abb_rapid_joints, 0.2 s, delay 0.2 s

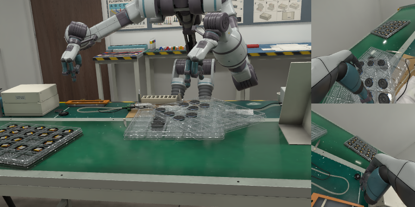R joints 43 66 -17 119 49 -71 36, 658 -406 156, 0 0 -100, 100 0 0, 0, tips 30 54 100, 26 61 154, 8 54 93. L joints 51 20 -5 116 33 -100 10, 700 209 168, -7 -13 -99, -97 22 4, 73, tips 22 8 153, 22 -116 154, 8 -54 93. Torso joints 442. Base. Camera 1962 519 441, -90 -35 -27, -34 94 -6
T_ROB_R: MoveAbsJ [43.4,65.5,-17.4,119.0,48.6,-70.8,35.6], vmax, fine, tool0;
T_ROB_R: g_MoveTo 0.0;
T_ROB_R: Set_thumb [29.9,54.4,99.8];
T_ROB_R: Set_index [25.6,60.6,153.9];
T_ROB_R: Set_middle [8.0,54.3,93.1];
T_ROB_L: MoveAbsJ [51.1,19.8,-4.8,115.7,32.8,-100.5,10.2], vmax, fine, tool0;
T_ROB_L: g_MoveTo 73.0;
T_ROB_L: Set_thumb [21.6,8.4,152.9];
T_ROB_L: Set_index [21.5,-115.6,154.4];
T_ROB_L: Set_middle [8.3,-54.3,92.8];
Set_torso [441.5];
Set_base [0.0,0.0,0.0];

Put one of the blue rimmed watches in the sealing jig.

T_ROB_R: MoveAbsJ [43.4,65.6,-17.3,119.1,48.6,-70.9,35.6], vmax, fine, tool0;
T_ROB_R: Set_thumb [29.8,54.4,99.6];
T_ROB_R: Set_index [25.9,59.6,154.3];
T_ROB_R: Set_middle [8.0,54.3,93.0];
T_ROB_L: MoveAbsJ [50.8,23.2,3.3,97.7,64.4,-99.5,-13.2], vmax, fine, tool0;
T_ROB_L: g_MoveTo 51.9;
T_ROB_L: Set_thumb [21.7,-5.9,152.8];
T_ROB_L: Set_index [21.4,-98.2,154.3];
T_ROB_L: Set_middle [8.3,-54.3,92.7];
Set_torso [440.6];
